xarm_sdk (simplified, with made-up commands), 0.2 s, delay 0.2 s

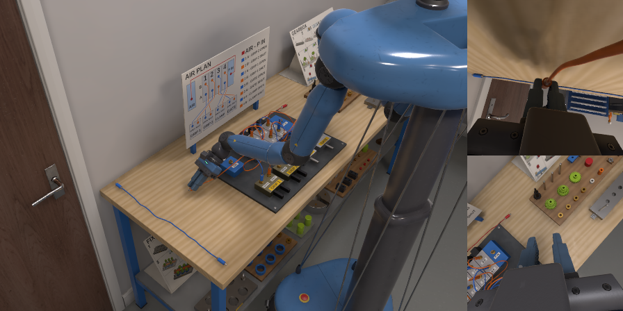R 572 -175 365, 56 -10 -82, -15 -99 2, 24. L 355 577 41, -24 72 -65, -94 -33 -2, 11. Base. Camera -840 854 1279, 70 -26 -66, -33 -94 2
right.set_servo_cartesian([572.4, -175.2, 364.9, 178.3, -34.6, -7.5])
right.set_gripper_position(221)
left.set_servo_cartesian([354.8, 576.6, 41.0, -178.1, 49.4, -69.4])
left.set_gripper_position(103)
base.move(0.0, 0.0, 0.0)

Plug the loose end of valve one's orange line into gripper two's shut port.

right.set_servo_cartesian([571.6, -175.8, 365.3, 178.4, -34.6, -7.5])
left.set_servo_cartesian([374.2, 515.8, 131.1, -151.6, 36.2, -37.8])
left.set_gripper_position(0)
base.move(0.1, 0.0, 0.0)
